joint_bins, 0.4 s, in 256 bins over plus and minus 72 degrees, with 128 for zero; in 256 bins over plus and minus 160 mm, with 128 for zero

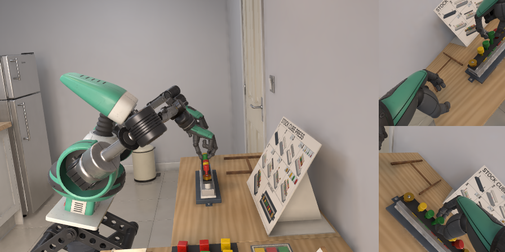R joints 143 26 -99 113 87 -74 77, 482 35 127, 0 0 -100, 98 21 0, 13, tips 15 32 125, 24 59 126, 6 61 125, -10 43 56, -22 42 51. L joints 144 88 -94 126 96 -83 25, 448 292 152, 0 0 -100, -97 26 0, 36, tips 15 -21 124, 23 -72 125, 6 -72 125, -10 -40 66, -21 -39 60. Torso joints 130. Base. Camera 468 -1352 544, -3 98 -21, 100 1 -7

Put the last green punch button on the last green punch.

127 129 127 130 126 130 130 0 128 128 128 128 128 128 128 128 128 128 128 128 128 128 128 128 128 128 128 128 128 128 95 128 128 128 128 128 128 128 128 128 128 128 128 128 128 128 128 128 128 128
